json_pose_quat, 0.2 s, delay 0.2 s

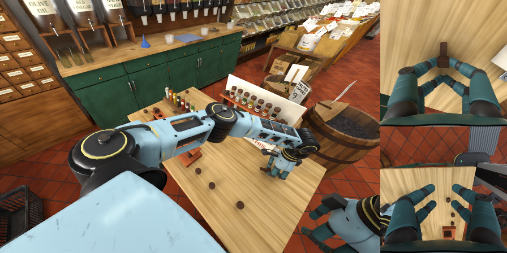R 358 -100 205, 0 0 -100, -100 2 0, 30, tips 19 -23 131, 19 23 131, -19 23 131, -19 -23 131. L 561 29 18, 0 0 -100, 88 47 0, 16, tips 19 15 130, 19 -17 131, -19 -6 127, -19 5 127. Base. Head 50 47. Camera 105 61 595, 44 53 -73, 77 -64 0
{"right": {"position": [0.358, -0.100, 0.205], "rotation": [0.000, 0.702, -0.713, 0.001], "gripper": 0.030, "thumb": [0.019, -0.023, 0.131], "index": [0.019, 0.023, 0.131], "middle": [-0.019, 0.023, 0.131], "ring": [-0.019, -0.023, 0.131]}, "left": {"position": [0.561, 0.029, 0.018], "rotation": [0.001, 0.513, 0.858, 0.001], "gripper": 0.016, "thumb": [0.019, 0.015, 0.130], "index": [0.019, -0.017, 0.131], "middle": [-0.019, -0.006, 0.127], "ring": [-0.019, 0.005, 0.127]}, "base": [0.000, 0.000, 0.000], "head": [0.877, 0.815]}

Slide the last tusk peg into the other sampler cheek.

{"right": {"rotation": [0.001, 0.702, -0.713, 0.001], "index": [0.019, 0.024, 0.131], "middle": [-0.019, 0.022, 0.130], "ring": [-0.019, -0.022, 0.130]}, "left": {"position": [0.561, 0.028, 0.046], "gripper": 0.001, "thumb": [0.019, 0.001, 0.125], "index": [0.019, 0.007, 0.121], "middle": [-0.019, 0.005, 0.122], "ring": [-0.019, -0.005, 0.122]}, "head": [0.875, 0.816]}
